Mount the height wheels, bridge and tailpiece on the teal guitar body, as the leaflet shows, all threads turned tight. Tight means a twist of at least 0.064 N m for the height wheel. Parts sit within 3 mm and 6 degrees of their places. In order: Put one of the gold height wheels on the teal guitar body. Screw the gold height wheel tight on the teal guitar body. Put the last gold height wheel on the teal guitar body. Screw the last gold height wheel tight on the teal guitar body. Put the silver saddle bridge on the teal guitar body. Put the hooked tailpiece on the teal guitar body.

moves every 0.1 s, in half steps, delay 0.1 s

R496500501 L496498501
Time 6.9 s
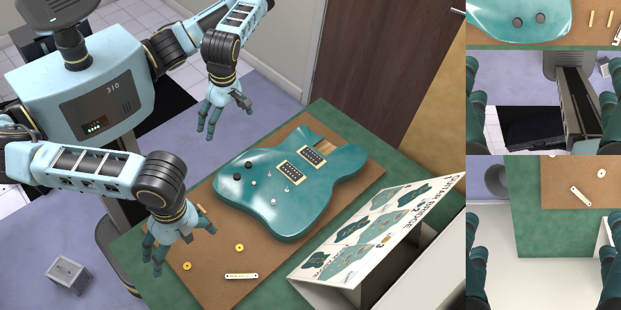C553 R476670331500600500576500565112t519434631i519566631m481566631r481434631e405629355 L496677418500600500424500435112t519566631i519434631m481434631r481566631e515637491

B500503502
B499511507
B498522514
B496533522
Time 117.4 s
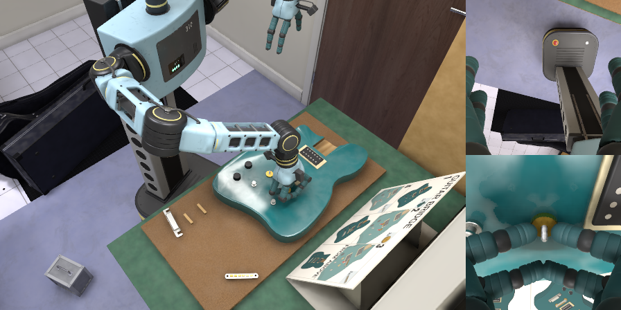C553 R542736398517597480577500564010t519488609i519514609m481505607r481495607e463656391 L540677504500600500448500415112t519566631i519434631m481434631r481566631e536637579

hold
R500500502500500500500
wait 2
R500498502500496500500t500504497i500493496m500496497r500504497
R501496504500486500500t500501500i500501500m500501500r500500499e498494500
R505496509500444500500t500498500i500502500m500502500r500498500
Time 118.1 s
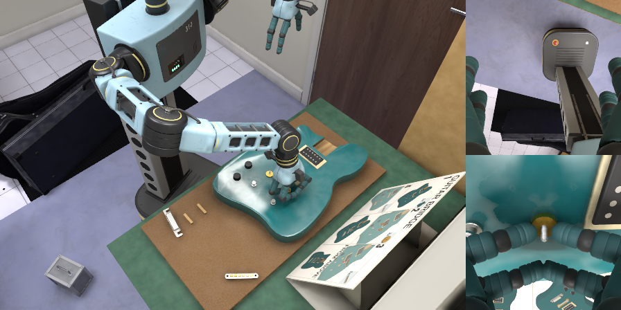C553 R542736398517597481577500564010t519488609i519514609m481506607r481494607e463656391 L540677504500600500448500415112t519566631i519434631m481434631r481566631e536637579

R508496515498400500500t500495500i500505500m500504500r500496500
R509498519498366498500i500504500m500504500r500496500
R505500522500352498500i500501500m500504500r500495500
R499500522500346498500t500500499m500506501r500494501
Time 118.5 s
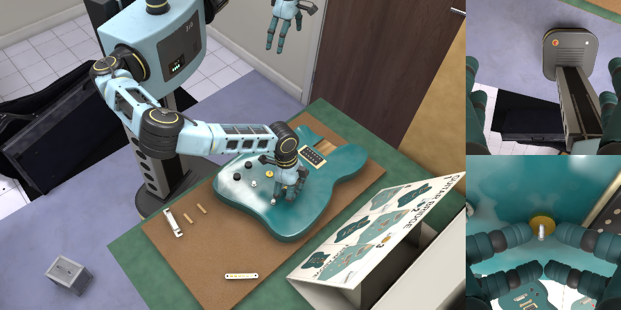C553 R544736400524597492532500595018t519483609i519517609m481510607r481490607e460658388 L540677504500600500448500415112t519566631i519434631m481434631r481566631e536637579

R495498523500344498500t500501500m500506501r500495501
R489498522500344498500r500496501
R487498520500346498500
R482500517500346500500r500498501
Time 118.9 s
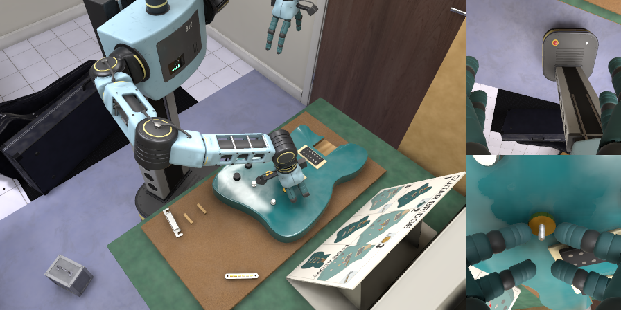C553 R544736404522597513448500586016t519484609i519516609m481515609r481485608e458664387 L540677504500600500448500415112t519566631i519434631m481434631r481566631e536637579

R478500515500344500500
R475500510500344500500
R475498506500344500500
R474498500500346500500
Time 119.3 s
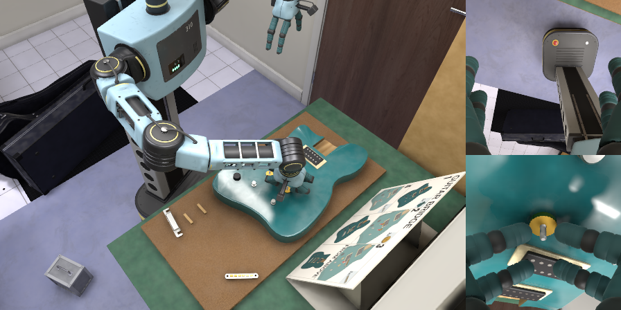C553 R540736407504597525401500515016t519484609i519516609m481516609r481484609e463668391 L540677504500600500448500415112t519566631i519434631m481434631r481566631e536637579

R475498495500346500500e546500542
R476500489500346500500
R480498485500346500500
R483498482500344500500
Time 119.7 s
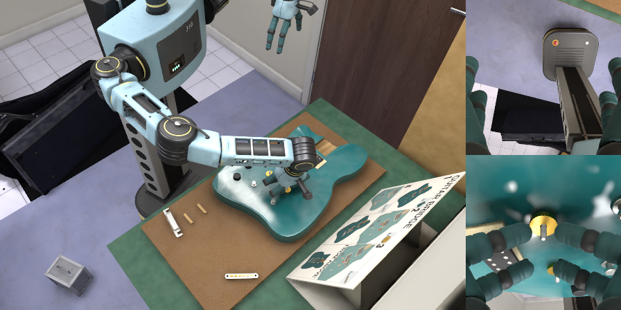C553 R536736405484597519425500434016t519484609i519516609m481516609r481484609e470668397 L540677504500600500448500415112t519566631i519434631m481434631r481566631e536636579

R487498480500344500500
R493498477498346500500
R499498476498346500500
R503498477498346500500
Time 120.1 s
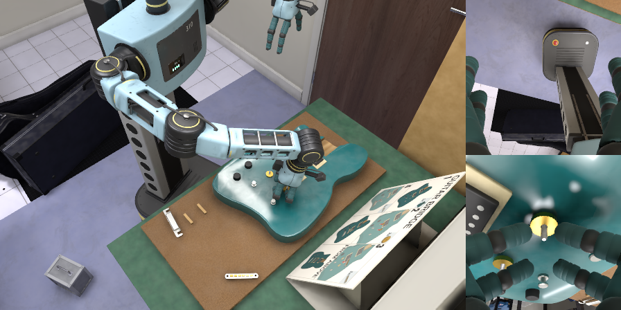C553 R534736402475597499503500400016t519484609i519516609m481516609r481484609e472667399 L540677504500600500448500415112t519566631i519434631m481434631r481566631e536637579

R507500479498348502500
R510500482498366502500
R508500487500392500500
R505500493500430500500
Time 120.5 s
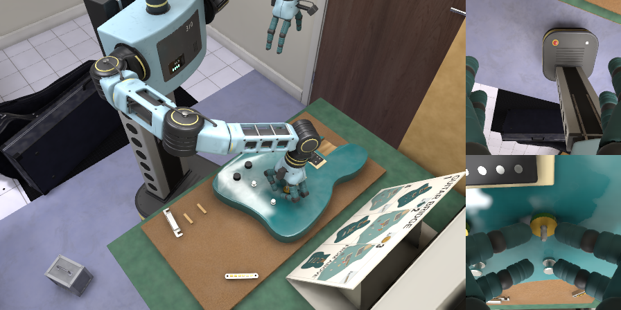C553 R536736398483597480575500434016t519484609i519516609m481516609r481484609e471665397 L540677504500600500448500415112t519566631i519434631m481434631r481566631e536637579

hold
hold
hold
hold
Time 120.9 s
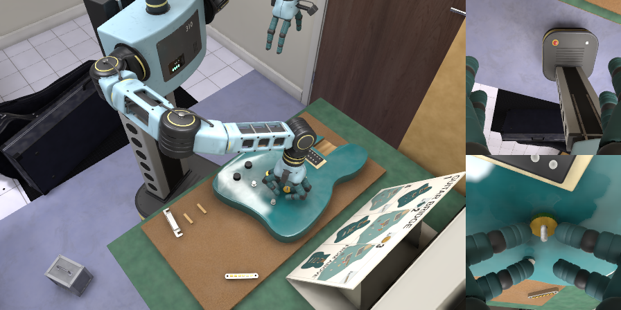C553 R537736397488597477588500453016t519484609i519516609m481516609r481484609e470664396 L540677504500600500448500415112t519566631i519434631m481434631r481566631e536637579

R498498498502504500500t500505500i500495500m500495501r500505500
R496498499502508500500
R496500501502510500500t500505500i500495500m500495500r500505500
R496500501500514500500t500501499i500499500m500495500r500505500
R494500503500534500500m500495500r500505500
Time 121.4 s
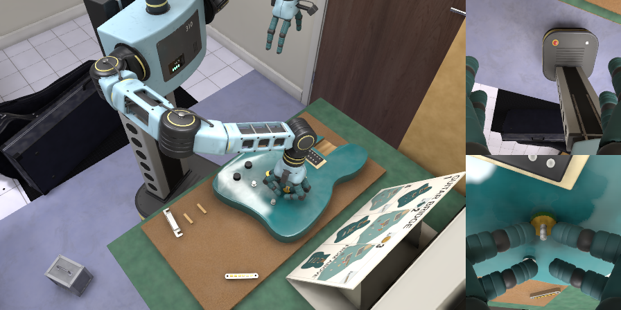C553 R537736397487597478586500449011t519487610i519514610m481511609r481488609e470664396 L540677504500600500448500415112t519566631i519434631m481434631r481566631e536636579

R491502505500560500500m500495500r500505500
R488500512500594500500m500495500r500505500
R486500516500620500500t500502499i500497498m500498499r500501499
R489500520500636502500t500505497i500492495m500495495r500505495
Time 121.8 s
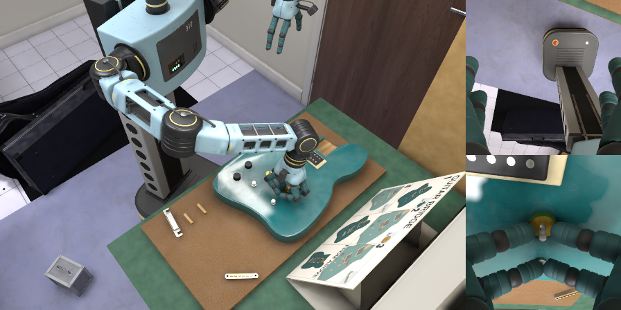C553 R535736398481597485563500422010t519487609i519513610m481507610r481493609e472666398 L540677504500600500448500415112t519566631i519434631m481434631r481566631e536636579

R491500521500644502500t500508495i500489492m500491492r500509492
R495500523500646502500t500509494i500488491m500491492r500509492e503510506
R499500522500646500500e495508493
R505500522500646500500t500508494r500508494e490506485
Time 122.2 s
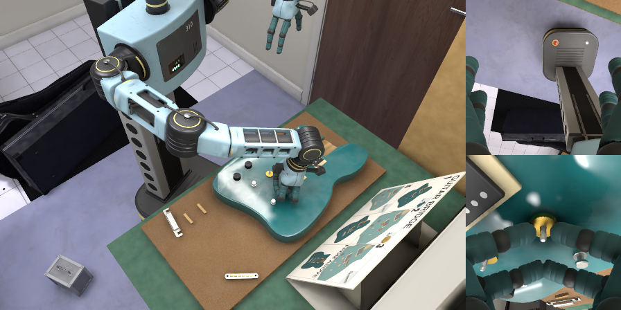C553 R534736402475597504487501401010t519487609i519513610m481505608r481494607e472668399 L540677504500600500448500415112t519566631i519434631m481434631r481566631e536637579

R509500519500646500500e479504477
R512500516500646502500
R516500514502648502500
R518500510502648502500
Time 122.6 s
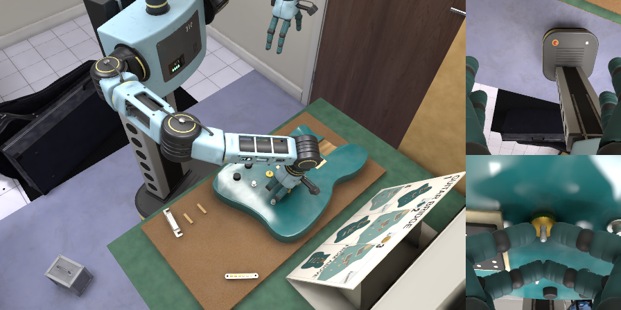C553 R536736406486597521418500443010t519487609i519513610m481505607r481494607e468668395 L540677504500600500448500415112t519566631i519434631m481434631r481566631e536637579

R519500505502648500500
R520500499502646500500
R520502495502644500500
R517502494502630500500
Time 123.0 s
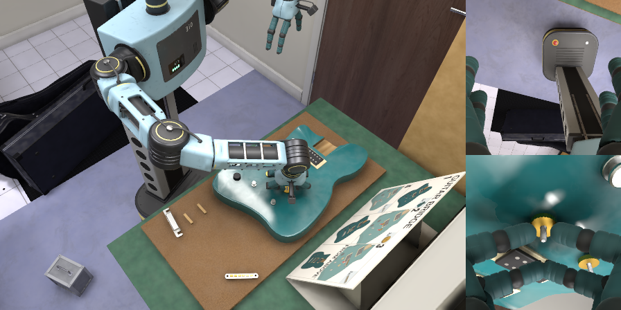C553 R540736406506597525403500522010t519487609i519513609m481505607r481494607e461667389 L540677504500600500448500415112t519566631i519434631m481434631r481566631e536637579

R513502492500614500500e482480486
R511502490500600500500e489478493
R509502491500596500500e495478497
R507502489502594500500e498482498
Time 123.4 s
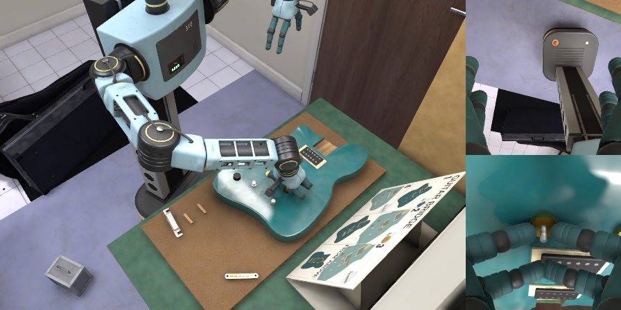C553 R543736405520597516436500577010t519487609i519513609m481505607r481494607e458663387 L540677504500600500448500415112t519566631i519434631m481434631r481566631e536637579

R504502487502594500500e498480500
R502502488500592500500
R500502486500592500500
R500502486500592500500
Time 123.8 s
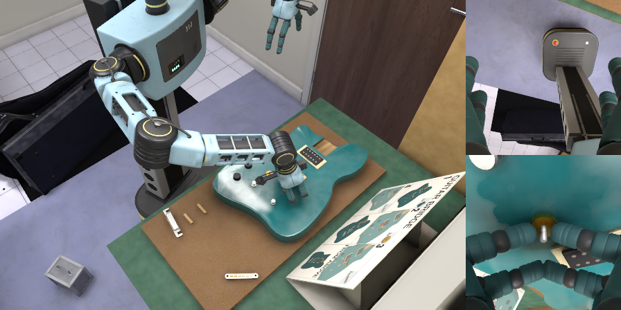C553 R544736402525597505484499599010t519487609i519513609m481505607r481494607e458660387 L540677504500600500448500415112t519566631i519434631m481434631r481566631e536637579

R498502486500594500500
R496502486500594500500
R492502487500594500500
R490502487500594500500
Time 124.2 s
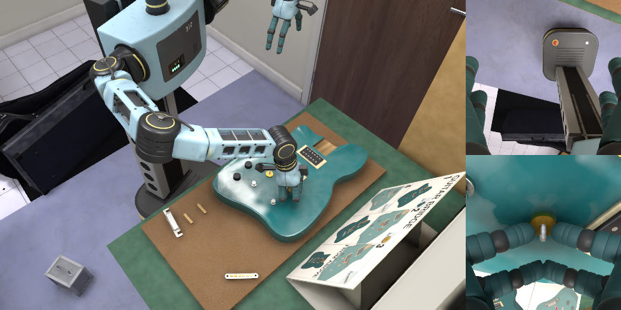C553 R544736400524597492535499594011t519486609i519513609m481505607r481494607e460657389 L540677504500600500448500415112t519566631i519434631m481434631r481566631e536637579

R488502489498590500500e525488521
R491500491498566500500e521490517
hold
hold
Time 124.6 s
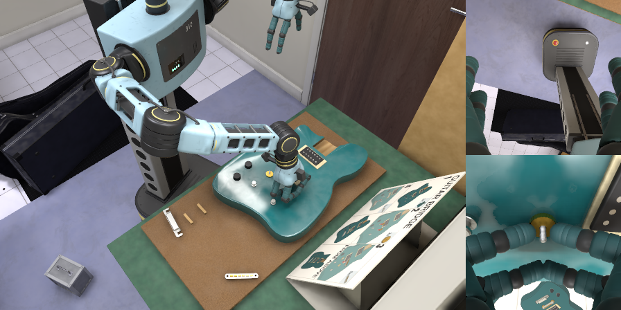C553 R543736398518597482572499569010t519487609i519513609m481505607r481494607e463655391 L540677504500600500448500415112t519566631i519434631m481434631r481566631e536637579

hold
R498500500500502500500
hold
hold
Rt500505497i500494496m500496497r500504497
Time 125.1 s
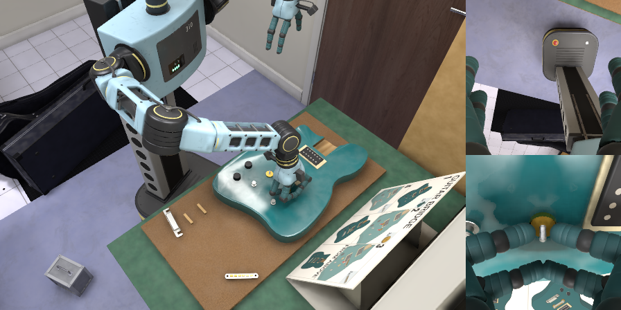C553 R543736398517597481575499567010t519487609i519513609m481505608r481494607e463655392 L540677504500600500448500415112t519566631i519434631m481434631r481566631e536637579

R498496500t500501500i500501500m500501500r500501500
R496484501t500498500i500502500m500502500r500498500
R496470501t500495500i500505500m500504500r500496500
R491448507t500490500i500509500m500513500r500487500
R486434512t500494500i500506500r500487501
R484434514i500504500m500511501
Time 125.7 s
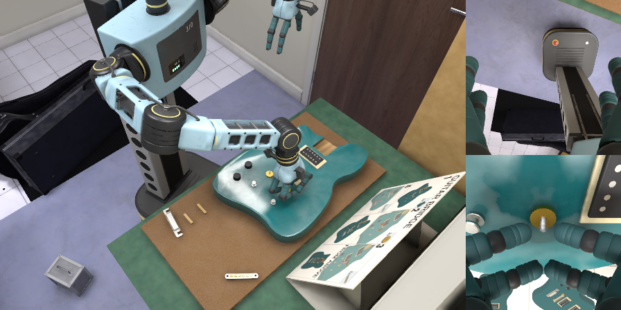C553 R542731398518597481575499566022t519480609i519519609m481513608r481487608e462652391 L540677504500600500448500415112t519566631i519434631m481434631r481566631e536637579

R486446512
R491466507
hold
hold
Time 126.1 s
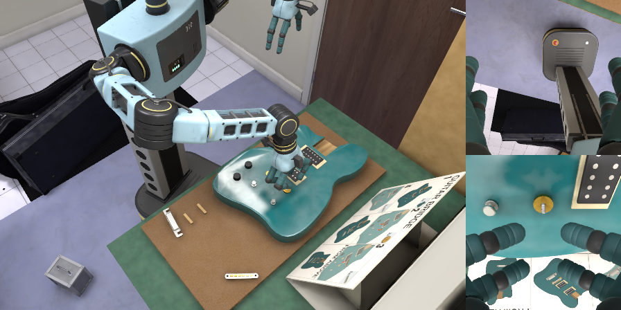C553 R540723400518597481575499566026t519479609i519521609m481521609r481480609e460649390 L540677504500600500448500415112t519566631i519434631m481434631r481566631e536637579

R498498500r500499500
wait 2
Rt500498503i500502503m500502503r500498503
Rt500489513i500511513m500511513r500489513
Rt500475520i500528521m500528521r500473521
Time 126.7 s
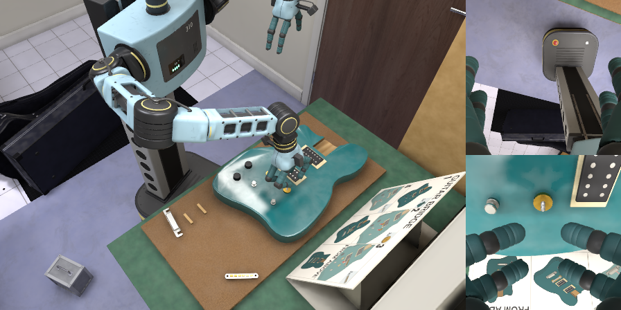C553 R541722400517597481575499566028t519478611i519522611m481522610r481478610e460649390 L540677504500600500448500415112t519566631i519434631m481434631r481566631e536637579

Rt500462518i500538519m500538519r500462519
Rt500467510i500534511m500534511r500466511
Ri500520504m500520504r500480504
Rt500492500i500511500m500511500r500489500
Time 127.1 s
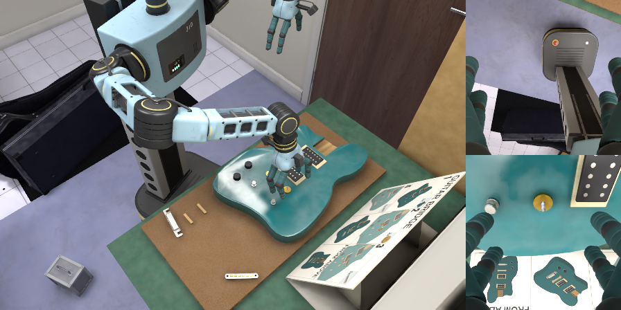C553 R541723400517597481575499566104t519439632i519559632m481559631r481441631e460649390 L540677504500600500448500415112t519566631i519434631m481434631r481566631e536637579

hold
hold
R490500489500494502500t500511500i500489500m500489500r500512500
R483500476502488502500i500488500r500512500
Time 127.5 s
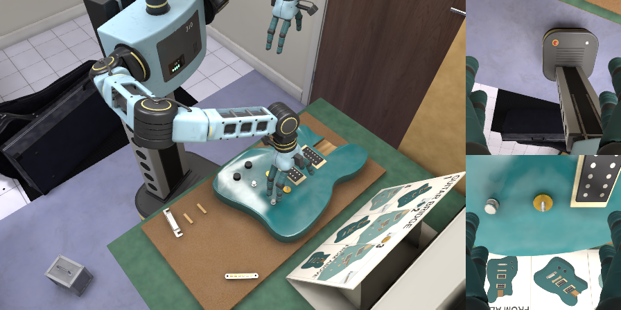C553 R541723400517597481575499566112t519434632i519566631m481566631r481434631e459649390 L540677504500600500448500415112t519566631i519434631m481434631r481566631e536637579

R472502459505478505500t500510499m500489499r500511499
R464504444507470507500t500509499i500491499m500490499r500510499
R461504435507466509500t500510499i500490499m500489499r500511499
R458504431507464509500t500512500i500490499m500488500r500512500
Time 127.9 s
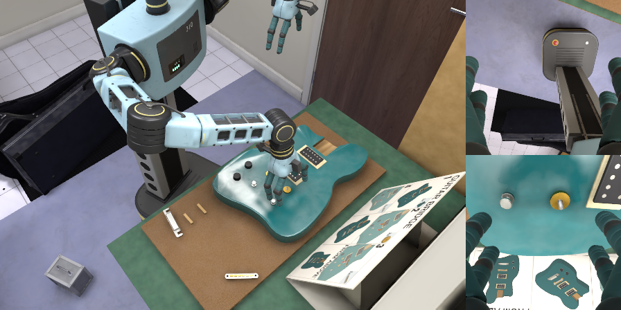C553 R536723394516598486566500575087t519449631i519552632m481552631r481449631e453650386 L540677504500600500448500415112t519566631i519434631m481434631r481566631e536637579

R458504431505464509500t500512500i500489499m500487500r500513500
R458504431505462509500t500512500i500488500m500487500r500513500
R458504431505462509500t500512500i500487500m500488500r500512500
R458504431505462509500t500512500i500487500m500488500r500512500
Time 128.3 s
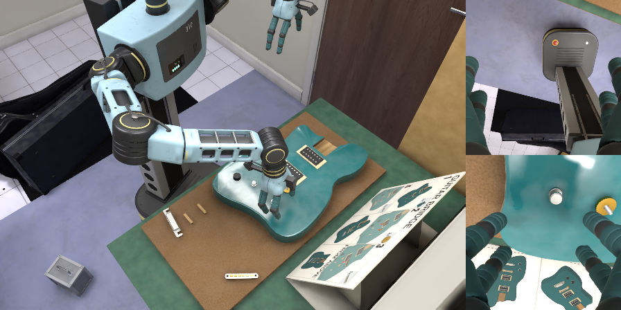C553 R530724382514599493549500587060t519463631i519540631m481537631r481463631e447653382 L540677504500600500448500415112t519566631i519434631m481434631r481566631e536637579

R458504431503464510500t500512500i500488500m500488500r500512500
R458504431501462510500t500511500i500488500m500488500r500512500e483508492
R458504433502462512500t500505500i500489500m500495500r500505500e489508495
R458504433502462512500t500504500i500495500m500495500r500505500e494508497
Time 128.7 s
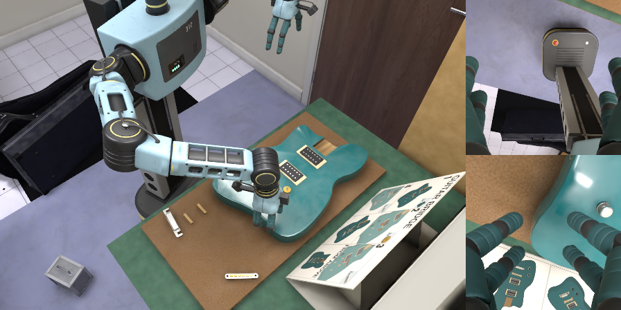C553 R523725371509600498529499596032t519477631i519526631m481524631r481476631e443655380 L540677504500600500448500415112t519566631i519434631m481434631r481566631e536637579

R458506433502464512500t500501500i500499500m500499500r500501500e496508499
R458508433499466510500t500505498i500495498m500493498r500507498
R459514435499472508500t500501500i500499500m500499500r500501500
R459522437499476506500t500506499i500491498m500491498r500508498
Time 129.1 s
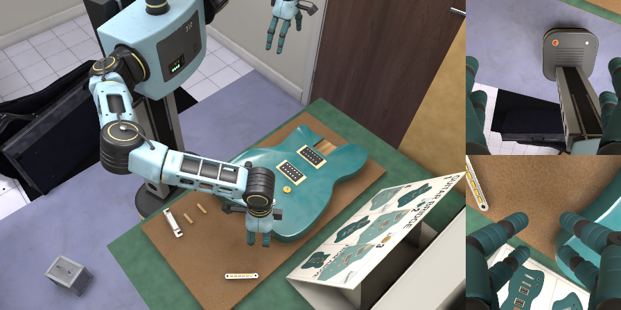C553 R516726360503600500509499600024t519481630i519521630m481520630r481480630e442656380 L540677504500600500448500415112t519566631i519434631m481434631r481566631e536637579

R461530439499484506500t500509497i500485495m500485495r500514495
R461534441499488504500t500498501i500501501m500501501r500499501
R464540442
R466542446t500493502r500491503
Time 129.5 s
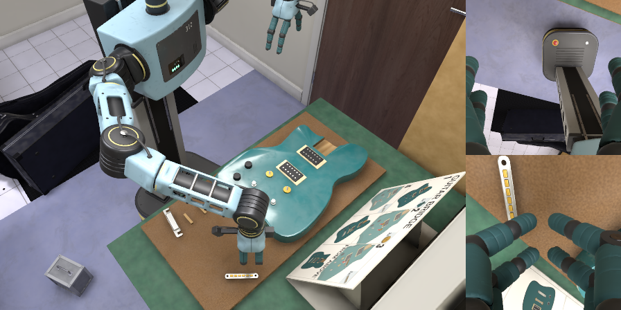C553 R510731350500600501499499600012t519485630i519513629m481513629r481487629e441660379 L540677504500600500448500415112t519566631i519434631m481434631r481566631e536637579

R472538456
R477528467
R485516480
hold
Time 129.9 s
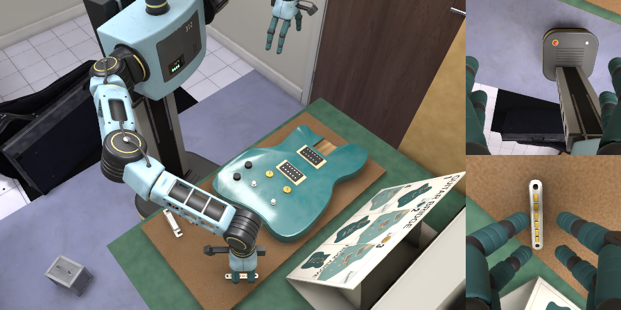C553 R506737342500600501498499600024t519480631i519520631m481520631r481480631e441663379 L540677504500600500448500415112t519566631i519434631m481434631r481566631e536637579

hold
hold
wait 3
R499498504
hold
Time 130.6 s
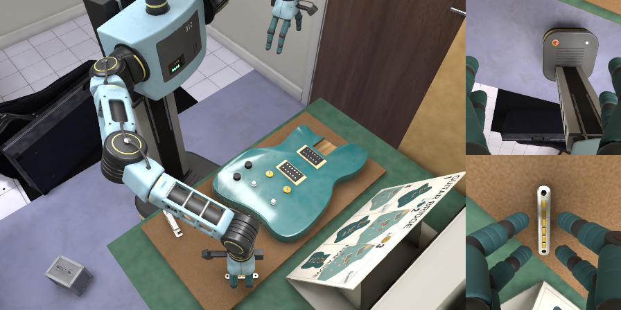C553 R505738341500600500498500600024t519480631i519520631m481520631r481480631e441663379 L540677504500600500448500415112t519566631i519434631m481434631r481566631e536637579

hold
hold
R498506502
R498516502
R498526502
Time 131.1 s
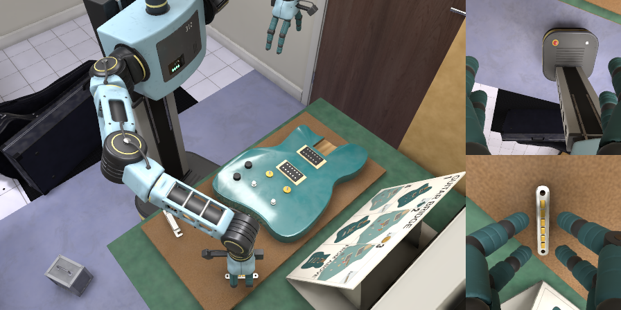C553 R505739342500600500498500600024t519480631i519520631m481520631r481480631e441664379 L540677504500600500448500415112t519566631i519434631m481434631r481566631e536637579

R498530502
R498528502
R498522502
hold
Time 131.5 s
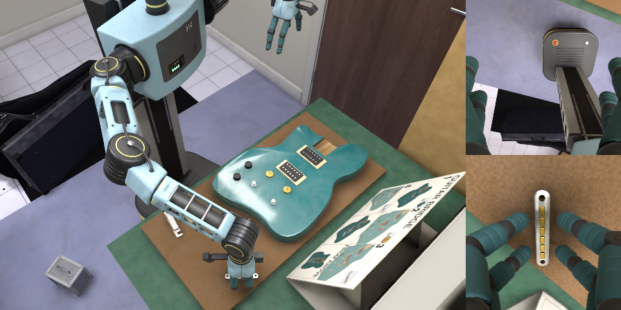C553 R505744342500600500498500600024t519480631i519520631m481520631r481480631e442666379 L540677504500600500448500415112t519566631i519434631m481434631r481566631e536637579

hold
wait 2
Rt500505500i500495500m500495500r500504500
hold
Ri500495500m500495500r500504500
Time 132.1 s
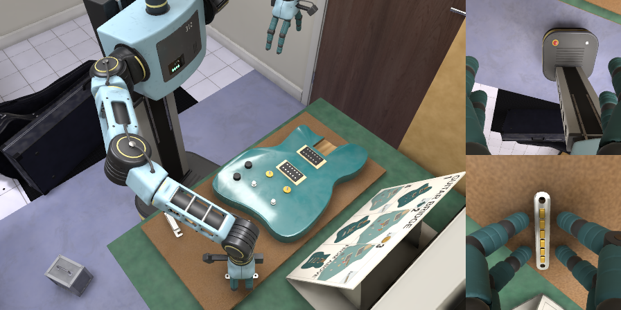C553 R505744342500600500498500600020t519482631i519518631m481518631r481481631e442666379 L540677504500600500448500415112t519566631i519434631m481434631r481566631e536637579

Rt500505500i500495500m500495500r500504500
Rt500505500i500495500m500495500r500504500
Rt500505500i500495500m500495500r500504500
Rt500501500i500499500m500499500r500501500
Rt500504498i500493497m500493497r500506498
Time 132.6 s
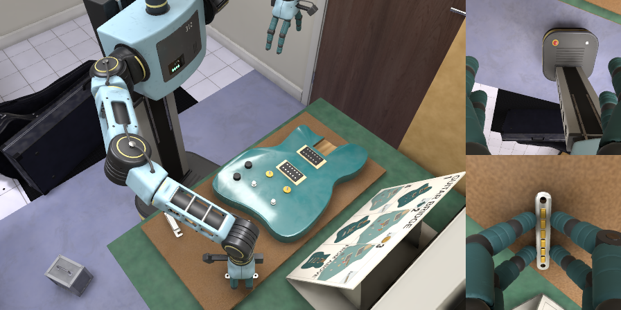C553 R505744342500600500498500600010t519487631i519513631m481513631r481486631e442666379 L540677504500600500448500415112t519566631i519434631m481434631r481566631e536637579

Rt500509496i500487494m500487494r500512495
Rt500511495i500483492m500483492r500516493
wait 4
R498494502
R498486502
R501470504
R501452508
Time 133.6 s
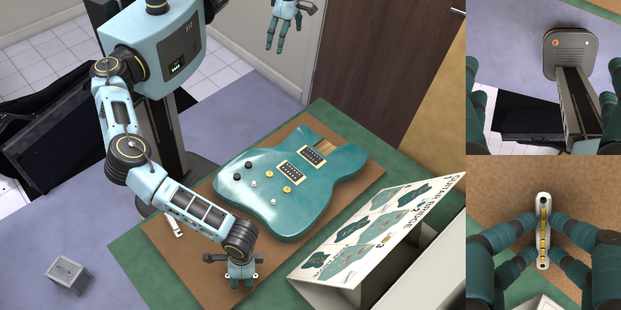C553 R505743342500600500498500600008t519488631i519512631m481512631r481487631e442666379 L540677504500600500448500415112t519566631i519434631m481434631r481566631e536637579

R507438523
R517428548
R526424573500502500500
R535426590500508500500
